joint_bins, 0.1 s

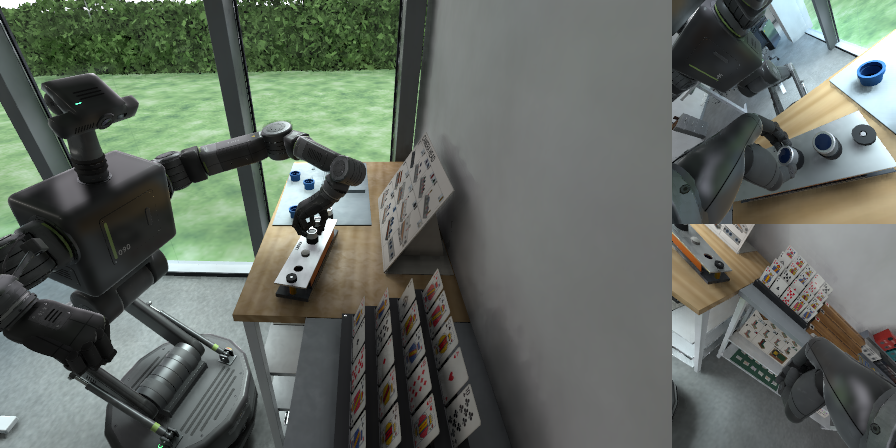R joints 121 93 -78 137 -82 80 -152, 344 -307 167, 0 0 -100, 94 33 0, 0, tips 21 44 80, 17 48 125, 6 43 74, -10 40 66, -22 39 59. L joints 112 37 -102 71 131 -112 -125, 487 243 88, 0 0 -100, 95 30 0, 23, tips 16 -29 124, 24 -67 125, 6 -67 125, -10 -43 56, -22 -42 51. Torso joints 182. Base. Camera 837 -506 654, -29 78 -55, 94 33 -3

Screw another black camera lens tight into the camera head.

128 128 128 128 128 128 128 0 128 128 128 128 128 128 128 128 128 128 128 128 128 128 128 131 129 123 129 131 132 128 25 129 139 133 129 122 130 128 122 130 128 128 128 128 128 128 128 128 128 128
